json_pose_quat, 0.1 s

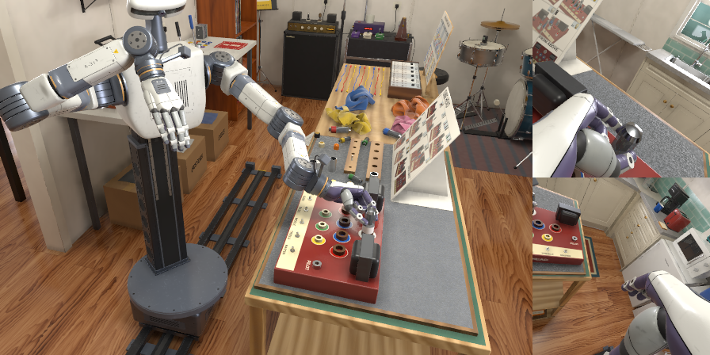R 523 -167 337, 0 0 -100, 100 0 0, 96, tips 15 -12 123, 21 106 124, 4 106 125, -13 107 122, -28 104 102. L 832 229 113, 87 -1 -50, -1 -100 0, 12, tips 16 -27 124, 15 -65 125, 6 -45 64, -10 -42 57, -21 -41 52. Base. Camera 1423 -537 788, -70 50 -51, 58 82 2
{"right": {"position": [0.523, -0.167, 0.337], "rotation": [0.000, 0.707, 0.707, 0.000], "gripper": 0.096, "thumb": [0.015, -0.012, 0.123], "index": [0.021, 0.106, 0.124], "middle": [0.004, 0.106, 0.125], "ring": [-0.013, 0.107, 0.122], "little": [-0.028, 0.104, 0.102]}, "left": {"position": [0.832, 0.229, 0.113], "rotation": [0.003, 0.866, -0.002, 0.500], "gripper": 0.012, "thumb": [0.016, -0.027, 0.124], "index": [0.015, -0.065, 0.125], "middle": [0.006, -0.045, 0.064], "ring": [-0.010, -0.042, 0.057], "little": [-0.021, -0.041, 0.052]}, "base": [0.000, 0.000, 0.000]}

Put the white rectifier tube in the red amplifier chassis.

{"right": {"position": [0.524, -0.166, 0.337]}, "left": {"position": [0.833, 0.230, 0.104], "rotation": [0.003, 0.867, -0.002, 0.498], "gripper": 0.000, "thumb": [0.020, -0.066, 0.106], "index": [0.023, -0.025, 0.105], "middle": [0.006, -0.045, 0.063], "ring": [-0.010, -0.043, 0.056], "little": [-0.021, -0.041, 0.051]}}
